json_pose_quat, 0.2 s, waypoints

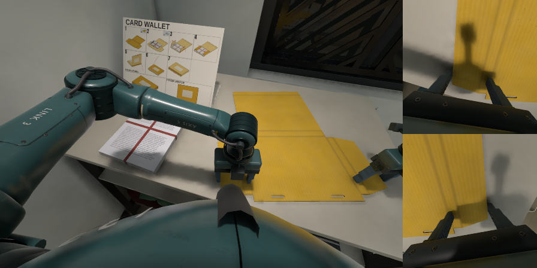R 412 -453 15, 0 6 -100, 23 -97 -6, 78. L 349 -48 15, 0 -6 -100, 7 -100 6, 77. Base. Head 9 49. Camera 105 11 486, 64 10 -76, 15 -99 0
{"right": {"position": [0.412, -0.453, 0.015], "rotation": [0.031, -0.993, -0.114, -0.004], "gripper": 0.078}, "left": {"position": [0.349, -0.048, 0.015], "rotation": [0.031, 0.999, 0.036, -0.002], "gripper": 0.077}, "base": [0.000, 0.000, 0.000], "head": [0.149, 0.862]}

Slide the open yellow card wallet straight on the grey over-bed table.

{"right": {"position": [0.374, -0.436, 0.013], "rotation": [0.040, -0.997, -0.064, 0.000], "gripper": 0.075}, "left": {"position": [0.360, -0.035, 0.013], "rotation": [0.040, 0.999, -0.022, 0.000], "gripper": 0.076}}
